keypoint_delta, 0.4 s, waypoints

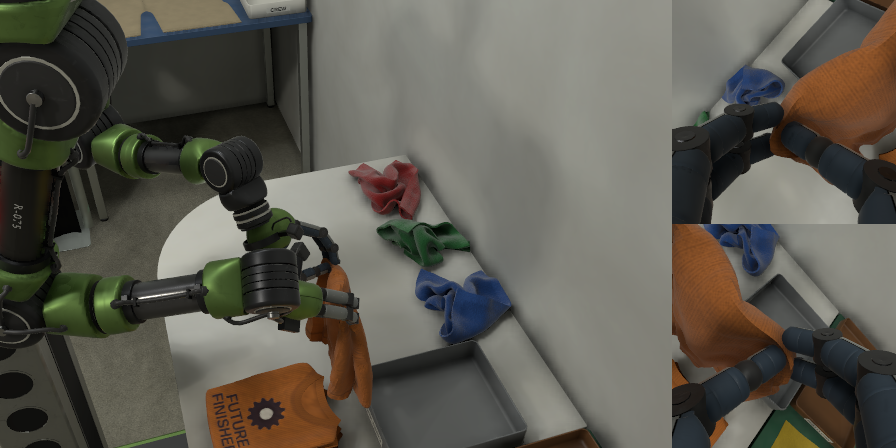R 17 849 777, 67 64 37, 74 -54 -41, 0, tips 0 -7 142, 12 7 145, -12 9 145. L -12 851 888, 77 63 8, -36 53 -77, 0, tips 0 7 141, 12 -9 146, -12 -10 145. Base. Camera 1152, 0 65 76, 100 0 0

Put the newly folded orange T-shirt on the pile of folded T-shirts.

R500510500500502500500502500t500522486i500480489m500479489 L500510500498501501498501500t500479487i500521489m500521489 B500500500
